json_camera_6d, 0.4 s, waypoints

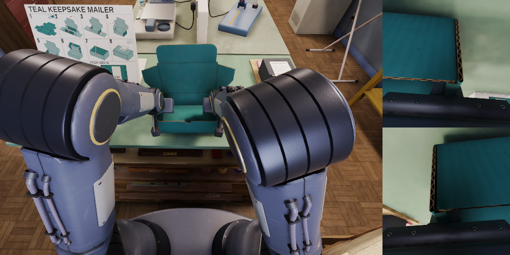R 98 -76 709, 4 -3 100, -100 0 4, 9. L -112 -72 721, 3 0 100, -100 -1 3, 9. Base. Head 0 54. Camera 575, 0 -58 -81
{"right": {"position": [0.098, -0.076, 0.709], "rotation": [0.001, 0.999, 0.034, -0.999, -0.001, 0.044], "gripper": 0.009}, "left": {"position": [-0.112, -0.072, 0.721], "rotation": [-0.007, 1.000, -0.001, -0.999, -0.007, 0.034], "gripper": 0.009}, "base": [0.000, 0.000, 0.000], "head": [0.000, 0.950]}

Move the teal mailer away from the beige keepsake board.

{"right": {"position": [0.087, -0.077, 0.700], "rotation": [-0.001, 1.000, 0.025, -1.000, -0.001, 0.004], "gripper": 0.007}, "left": {"position": [-0.123, -0.074, 0.701], "rotation": [0.000, 1.000, 0.004, -1.000, 0.000, -0.001], "gripper": 0.007}, "base": [0.000, 0.000, 0.000], "head": [0.001, 0.950]}
